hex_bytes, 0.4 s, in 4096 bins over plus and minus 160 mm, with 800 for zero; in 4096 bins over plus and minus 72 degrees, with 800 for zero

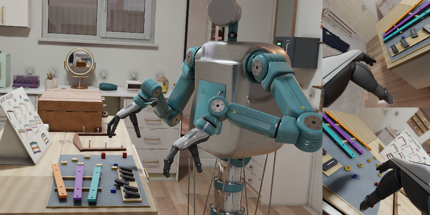R -130 402 1795, 0 100 -1, -98 0 -18, 96, tips 15 -12 123, 21 106 124, 4 106 125. L 90 404 1340, 0 100 0, 90 0 43, 96, tips 15 12 123, 21 -106 124, 4 -106 125. Base. Camera 530, 1 15 99, 100 -5 0

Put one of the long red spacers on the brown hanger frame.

80080080080080080000080080080080080080080080080080080080080080080000080080080080080080080080080083F4837E8
